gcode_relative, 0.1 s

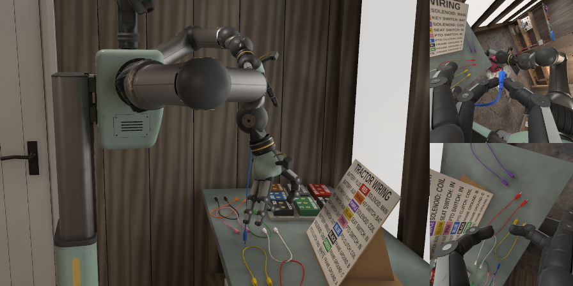R 399 -379 236, 34 -14 -93, -90 -33 -28, 22, tips 0 -20 129, 23 100 131, 0 19 131, -23 103 129. L 413 -114 504, -3 -86 -51, -58 -40 71, 4, tips 0 12 144, 23 -78 145, 0 -10 146, -23 -78 145. Base. Camera -35 -1415 606, 23 95 -19, 97 -24 1

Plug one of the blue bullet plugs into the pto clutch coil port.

T1 G91 G1 X0.0 Y0.0 Z0.0 A0.0 B0.0 C0.0 S22.4
T2 G91 G1 X0.4 Y0.1 Z-3.7 A0.0 B0.0 C0.0 S0.0
